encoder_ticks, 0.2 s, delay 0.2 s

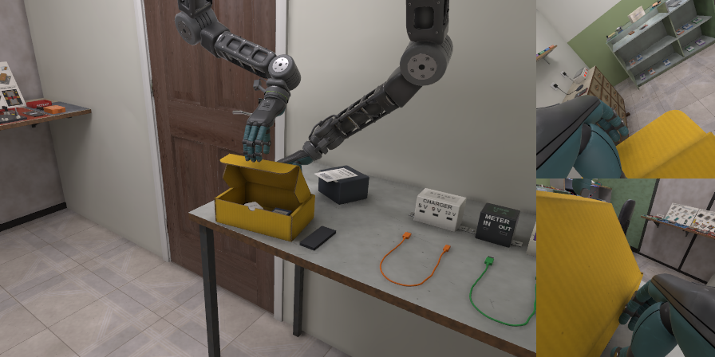R joints 21 11 -88 60 -91 40 113, 156 67 49, -37 1 -93, -15 99 7, 30, tips 15 24 124, 21 69 125, 5 69 125, -13 70 122. L joints 39 30 -113 115 69 -70 -90, 26 79 211, -8 0 -100, 100 -1 -8, 70, tips 15 -3 125, 21 -88 125, 4 -88 125, -12 -90 122. Torso joints 740. Base. Camera -846 -398 539, 82 42 -37, 46 -89 0
2288,2173,1045,2732,1016,2498,3339,30,15,24,124,21,69,125,5,69,125,-13,70,122,2486,2392,766,3358,2836,1253,1024,70,15,-3,125,21,-88,125,4,-88,125,-12,-90,122,740,0,0,2048

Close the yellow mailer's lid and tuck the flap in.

2288,2174,1045,2733,1016,2498,3339,30,15,24,124,21,70,125,5,69,125,-13,70,122,2479,2384,788,3289,2929,1251,933,68,15,-4,124,21,-90,125,4,-90,125,-12,-90,122,740,0,0,2048
